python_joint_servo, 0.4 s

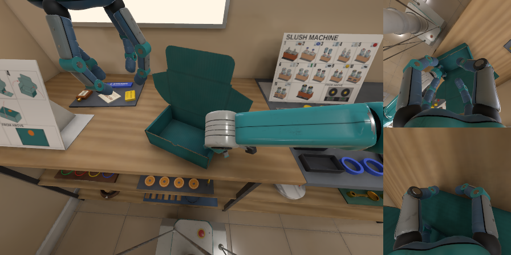R joints 45 14 -84 79 17 -77 -25, 425 -77 832, 47 -15 -87, -31 89 -33, 45, tips 0 -29 123, 29 0 123, 0 29 123, -29 0 123. L joints 68 43 -61 126 83 -98 -4, 330 127 1128, 0 -1 -100, 13 99 -1, 50, tips 0 32 123, 31 0 123, 0 -31 123, -32 0 123. Torso joints 629. Base. Head 4 49. Camera 154 5 1220, 65 4 -76, 7 -100 0
right.servo_j([0.778, 0.249, -1.473, 1.376, 0.289, -1.347, -0.438])
right.gripper.move(0.045)
right.move_thumb(0.000, -0.029, 0.123)
right.move_index(0.029, 0.000, 0.123)
right.move_middle(0.000, 0.029, 0.123)
right.move_ring(-0.029, 0.000, 0.123)
left.servo_j([1.185, 0.752, -1.069, 2.193, 1.441, -1.715, -0.078])
left.gripper.move(0.050)
left.move_thumb(0.000, 0.032, 0.123)
left.move_index(0.031, 0.000, 0.123)
left.move_middle(0.000, -0.031, 0.123)
left.move_ring(-0.032, 0.000, 0.123)
torso.move(0.629)
base.move(0.000, 0.000, 0.000)
head.move(0.067, 0.858)

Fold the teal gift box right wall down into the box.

right.servo_j([0.779, 0.249, -1.472, 1.374, 0.289, -1.345, -0.439])
right.gripper.move(0.038)
right.move_thumb(0.000, -0.025, 0.123)
right.move_index(0.025, 0.000, 0.123)
right.move_middle(0.000, 0.025, 0.123)
right.move_ring(-0.025, 0.000, 0.123)
left.move_thumb(0.000, 0.031, 0.122)
left.move_index(0.032, 0.000, 0.123)
head.move(0.069, 0.856)
